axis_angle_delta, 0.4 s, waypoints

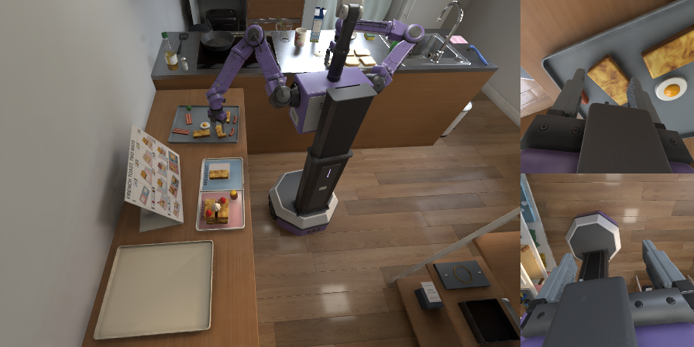R 379 -191 278, 0 0 -100, 0 -100 0, 94. L 197 548 73, -1 0 -100, 71 71 0, 61. Base. Camera -865 604 1044, 57 -17 -80, -25 -97 2

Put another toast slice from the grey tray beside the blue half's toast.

right position: 0.0 0.0 0.0; rotation: 0.98 0.14 0.13 0.1
left position: 13.9 -5.4 -1.3; rotation: -0.01 -0.01 1.00 28.8
base: 0.0 0.0 0.0
